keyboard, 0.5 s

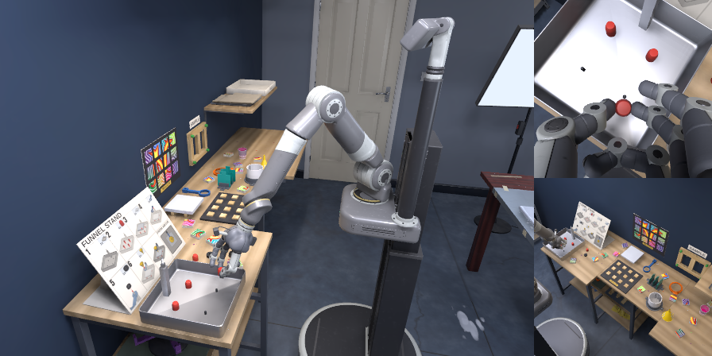R -150 842 1020, -44 88 -15, -31 0 95, 18, tips 0 -21 176, 30 29 178, 0 20 177, -30 -25 119. Base. Camera 951, 0 43 90, 100 -1 0

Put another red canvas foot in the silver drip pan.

> a16 f32 s85 q6 x15
